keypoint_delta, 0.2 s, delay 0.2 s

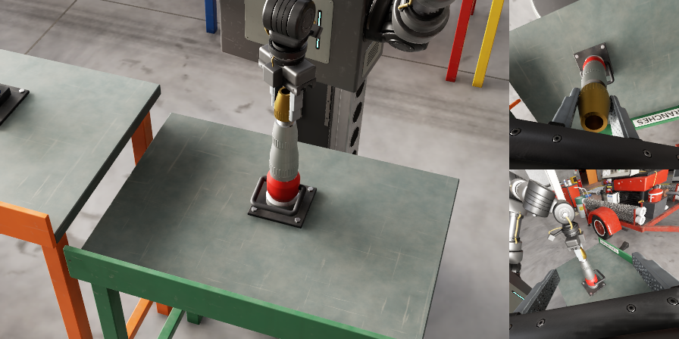R -198 762 1316, 63 32 -71, -75 1 -66, 110. L 59 962 1157, 0 100 0, 62 0 -79, 43. Camera 1229, 0 70 72, 100 0 0

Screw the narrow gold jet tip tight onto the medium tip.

R500500500 L500508501479501499522501499
